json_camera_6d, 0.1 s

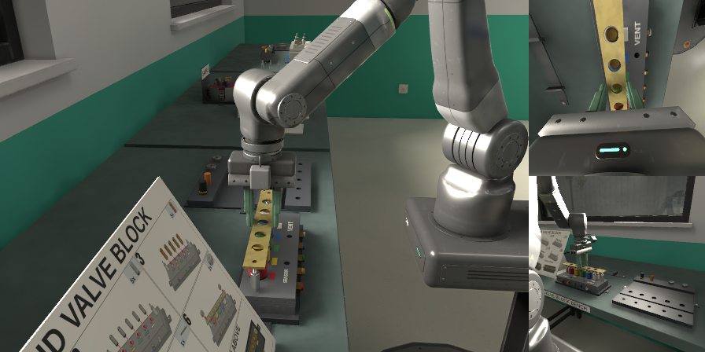R -3 77 813, 1 92 39, 99 4 -9, 33. Base. Camera 1316, -1 -92 -40
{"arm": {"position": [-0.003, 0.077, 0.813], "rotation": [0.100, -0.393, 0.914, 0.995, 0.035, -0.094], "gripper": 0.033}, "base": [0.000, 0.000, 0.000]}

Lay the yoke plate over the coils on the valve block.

{"arm": {"position": [-0.003, 0.082, 0.816], "rotation": [0.101, -0.390, 0.915, 0.995, 0.027, -0.099], "gripper": 0.000}, "base": [0.000, 0.000, 0.000]}
